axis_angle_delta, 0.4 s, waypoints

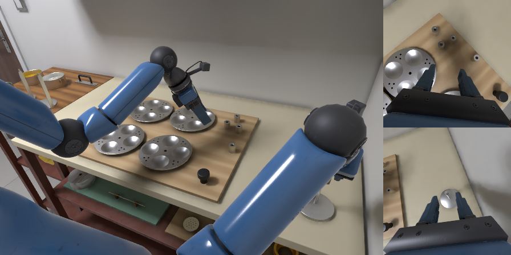R 644 -277 147, 57 15 -81, 26 -97 0, 42. L 664 121 101, 41 -24 -88, -51 -86 0, 56. Base. Camera 188 -410 550, 51 64 -57, 75 -66 -7

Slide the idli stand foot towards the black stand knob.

right position: 1.9 0.5 -3.8; rotation: 0.64 0.13 0.76 0.6
left position: 0.0 0.0 0.0; rotation: -0.40 0.88 -0.24 0.4
base: 0.0 -0.1 0.0
